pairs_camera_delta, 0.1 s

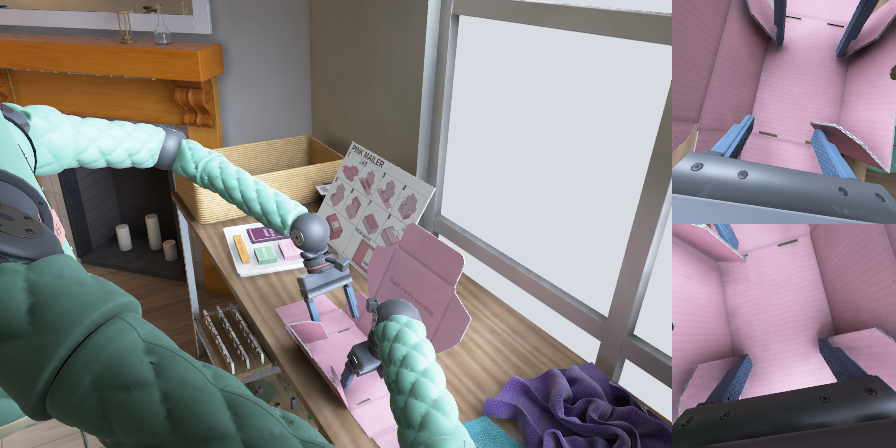R 63 308 1125, -21 63 75, 88 -21 43, 92. L 2 216 1236, 29 95 11, -87 31 -38, 80. Base. Camera 796, 0 -89 -45

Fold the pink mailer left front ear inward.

R: position x=-1 y=+13 z=+8 rotation rx=-0.2 ry=+0.0 rz=-0.1 grip=+1 | L: position x=-5 y=-4 z=+9 rotation rx=-0.7 ry=+0.1 rz=+0.3 grip=+1 | base forward=+0 left=+0 turn_left=+0.0
